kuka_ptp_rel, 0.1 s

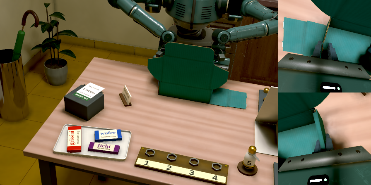R joints 107 24 -119 101 -105 63 88, 527 -91 23, 42 -3 -91, -9 -100 0, 10. L joints 97 36 -99 100 -103 75 63, 530 128 58, 34 -3 -94, -8 -100 0, 22. Torso joints 276. Base. Camera 2009 37 977, -82 -13 -56, -18 98 4

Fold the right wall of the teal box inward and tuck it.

R: PTP_REL {A1 0.10, A2 0.06, A3 0.19, A4 -0.01, A5 0.22, A6 0.18, A7 -0.22}
R: GRIP(0.0)
L: PTP_REL {A1 0.63, A2 0.83, A3 0.87, A4 -0.05, A5 1.22, A6 0.57, A7 -1.03}
